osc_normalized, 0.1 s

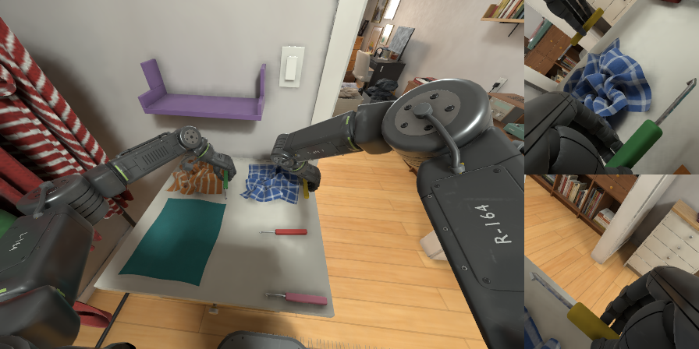R 583 -85 888, 15 2 -99, 14 -99 0, 11, tips 13 28 105, 17 53 105, 3 51 105, -10 50 103, -23 49 92. L 591 207 871, 9 1 -100, -14 99 0, 11, tips 12 -26 105, 17 -50 106, 4 -49 105, -10 -48 103, -24 -46 92. Base. Head 6 43. Camera 138 34 1335, 72 6 -69, 10 -99 2

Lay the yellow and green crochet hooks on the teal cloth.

[-0.055, 0.044, 0.015, -0.001, 0.000, 0.088, 1.00, 0.000, 0.000, 0.000, 0.000, 0.000, 0.000, 0.000, 0.000, 0.000, 0.000, 0.000, 0.000, 0.000, 0.000, 0.000, -0.057, 0.026, 0.011, 0.000, 0.004, 0.089, 1.00, 0.000, 0.000, 0.000, 0.000, 0.000, 0.000, 0.000, 0.000, 0.000, 0.000, 0.000, 0.000, 0.000, 0.000, 0.000, 0.000, 0.000, 0.000, 0.000, 0.000]
